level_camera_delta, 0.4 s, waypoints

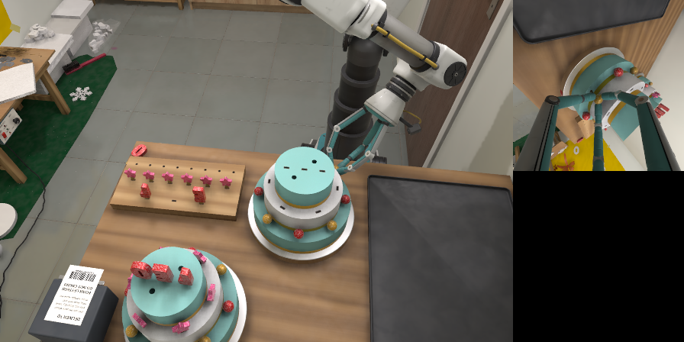R 156 708 547, -60 67 -43, -50 -74 -46, 13, tips 0 -13 199, 12 6 199, -11 6 199. Base. Camera 1638, -3 79 61, 100 4 0

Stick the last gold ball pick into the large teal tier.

R500505500500500500487t500508498i491494496m510493496 B500500500
